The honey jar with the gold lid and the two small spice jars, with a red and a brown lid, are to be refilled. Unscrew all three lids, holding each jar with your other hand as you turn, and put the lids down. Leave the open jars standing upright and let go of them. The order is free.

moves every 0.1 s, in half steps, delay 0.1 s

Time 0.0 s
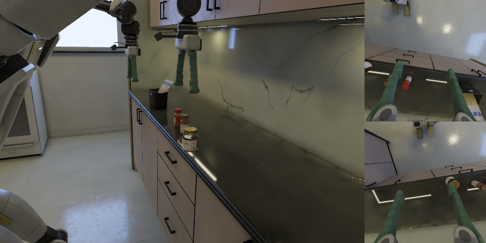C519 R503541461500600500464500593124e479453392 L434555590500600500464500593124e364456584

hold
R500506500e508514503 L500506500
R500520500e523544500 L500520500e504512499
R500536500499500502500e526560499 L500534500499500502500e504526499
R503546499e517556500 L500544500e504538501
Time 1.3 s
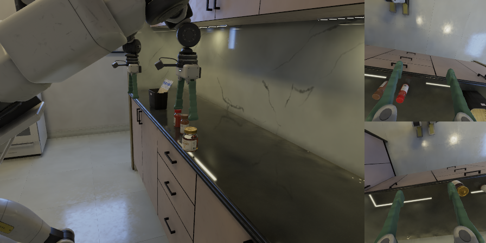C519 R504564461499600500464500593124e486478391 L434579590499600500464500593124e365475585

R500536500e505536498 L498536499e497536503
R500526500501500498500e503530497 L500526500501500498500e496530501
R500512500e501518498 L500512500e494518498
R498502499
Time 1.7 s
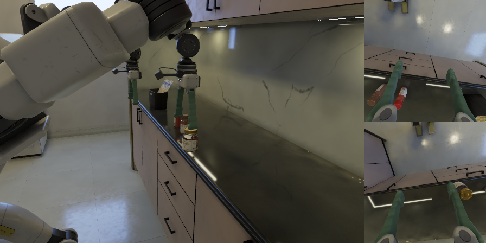C519 R503571461500600500464500593124e488486391 L434585590500600500464500593124e364483586

hold
hold
hold
R502502501 L503502499
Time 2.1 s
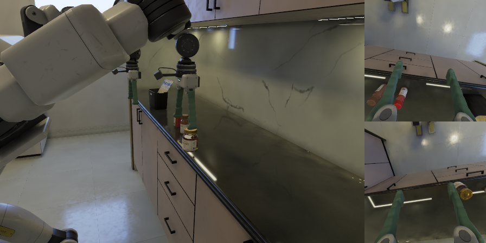C519 R503571461500600500464500593124e488487391 L434585590500600500464500593124e364483586

R504502501 L510502491499502497500
R505504504e494492500 L521506476498504495500
R510506508503500499500e495492496 L539512454495514485500
R517506512508498496497e498494493 L557514433492524476500
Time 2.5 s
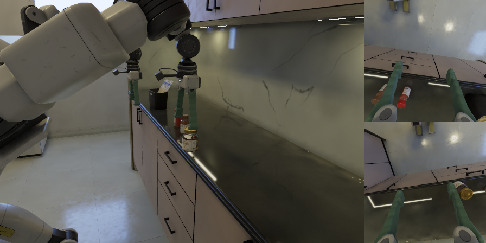C519 R504572461500600500464500593124e487486391 L438586586503600499466503594124e365484586

R521508514510496497500 L571516419489530466500
R523508514510496495489 L581518408489534460497
R524510517510498495500 L587520403490534456500
R524510517510498495487 L587520403492532457495
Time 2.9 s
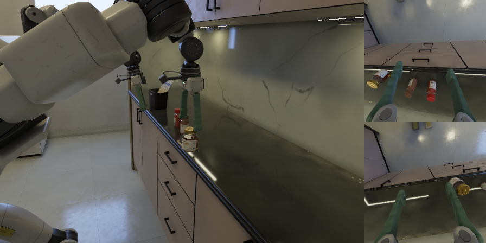C519 R509573464503600507461495592111e488486389 L454590567527595488492515599124e363490589

R524510515510498495500 L587520403494530458500
R524510515510496495487 L590518402496528456500
R522510516510496495500 L590518402499528455500
R522510516510498495495 L589520404499526453497
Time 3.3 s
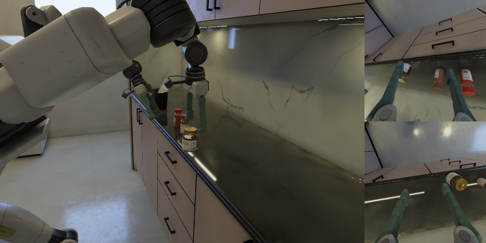C519 R515576468507599516459489590091e491490386 L476595543554581475523515596119e373499592

R524510517511498493500 L588522406502524452500
R522508516511496493500 L587520410504522453500
R519508513510496495500 L578522422503516463500
R515506512508498494500 L567522437500510475500
